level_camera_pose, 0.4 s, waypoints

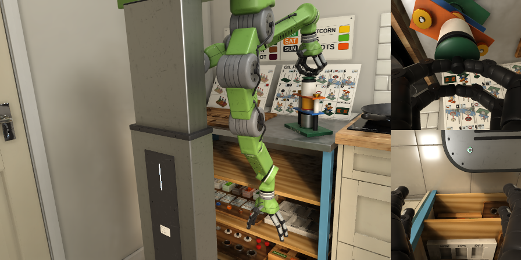R 250 733 1132, 0 100 0, -76 0 64, 126, tips 18 -74 147, 18 74 147, -18 74 147, -18 -74 147. L 497 139 1370, 18 96 21, -64 -4 76, 12, tips 19 16 130, 18 -12 130, -18 -6 128, -18 7 128. Base. Camera 1247, -1 25 97, 100 6 0
R562683533500600500424500564126t500500500i500500500m500500500r500500500 L624535592518596521436496576012t500500500i500500500m500500500r500500500 B500500500

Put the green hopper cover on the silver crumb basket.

L624537592518596521436496576000t499494497i501508497m500502499r500498499
